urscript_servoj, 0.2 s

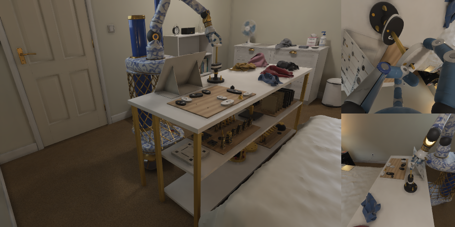R joints -65 18 -4 109 -25 45 77, 352 369 1051, 37 0 -93, 93 1 37, 82, tips 0 28 103, 52 29 146, -52 30 146. Torso joints 583. Base. Camera 1458 -1053 1249, -70 59 -40, 66 75 -5
servoj([-1.1374, 0.3141, -0.0757, 1.9083, -0.4377, 0.7772, 1.3459])
rq_move(108)
set_thumb([0.000, 0.028, 0.103])
set_index([0.052, 0.029, 0.146])
set_middle([-0.052, 0.030, 0.146])
set_torso([0.583])
set_base([0.000, 0.000, 0.0000])

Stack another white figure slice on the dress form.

servoj([-1.1385, 0.3189, -0.0768, 1.9121, -0.4407, 0.7692, 1.3510])
rq_move(134)
set_index([0.036, 0.026, 0.146])
set_middle([-0.036, 0.027, 0.146])
